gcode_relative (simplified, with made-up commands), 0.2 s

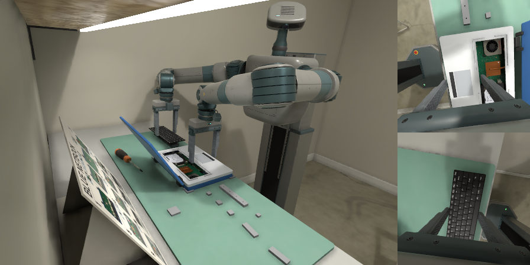R 465 -301 58, 0 0 -100, -100 -2 0, 89. L 447 12 48, 0 0 -100, 100 0 0, 103. Base. Camera 955 699 462, -54 -77 -34, -83 55 6

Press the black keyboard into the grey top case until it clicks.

T1 G91 G1 X11.1 Y46.6 Z8.9 A0.0 B0.0 C0.0 S79.1
T2 G91 G1 X3.8 Y22.2 Z17.2 A0.0 B0.0 C0.0 S112.4
